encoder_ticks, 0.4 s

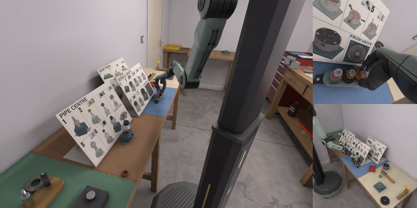R joints 37 19 74 26 -62 -44, 622 -290 76, 4 0 -100, 100 1 4, 35, tips 18 26 149, 31 80 150, 8 82 149, -13 48 79. Torso joints 838. Base. Camera -276 647 654, 62 -61 -49, -69 -72 3
2470,2269,2886,2345,1337,1549,35,18,26,149,31,80,150,8,82,149,-13,48,79,838,0,0,2048

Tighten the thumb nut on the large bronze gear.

2500,2350,2762,2454,1230,1279,30,19,31,149,31,80,151,8,81,149,-13,48,79,838,0,0,2049
